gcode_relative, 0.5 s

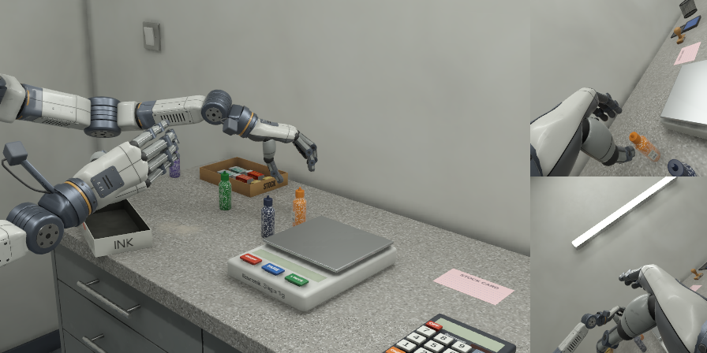R 398 -54 305, 9 99 7, 90 -11 42, 96, tips 15 -12 123, 21 106 124, 4 106 125, -13 107 122, -28 104 102. L 675 311 136, 37 2 -93, -93 -5 -37, 58, tips 15 -10 125, 21 -83 125, 4 -84 125, -12 -84 122, -27 -83 111. Camera 604 -1064 595, 0 95 -32, 100 0 1

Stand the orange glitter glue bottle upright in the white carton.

T1 G91 G1 X0.0 Y0.1 Z0.0
T2 G91 G1 X12.1 Y1.9 Z-64.6 A0.0 B0.0 C0.0 S44.9
T2 M100 (thumb) -0.1 -8.9 0.1
T2 M100 (index) 0.0 8.2 0.0
T2 M100 (middle) 0.0 6.9 0.2
T2 M100 (ring) 0.1 9.5 0.0
T2 M100 (little) -0.5 5.9 -0.9
